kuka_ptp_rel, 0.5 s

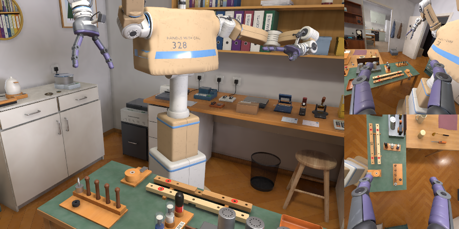R joints 136 6 88 118 80 22 -153, 294 -519 548, 38 4 -92, 45 -88 15, 126, tips 0 -74 146, 0 74 147. L joints 53 64 -37 76 -83 65 122, 374 294 557, 2 -100 -7, -97 -4 22, 126, tips 0 75 146, 0 -74 147. Torso joints 716. Base. Camera 1134 -741 666, -80 50 -33, 52 85 1

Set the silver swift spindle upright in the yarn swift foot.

R: PTP_REL {A1 -28.30, A2 7.29, A3 11.52, A4 -16.25, A5 -4.37, A6 -16.11, A7 -3.83}
L: PTP_REL {A1 -0.32, A2 0.14, A3 0.39, A4 0.26, A5 0.02, A6 -0.01, A7 0.09}
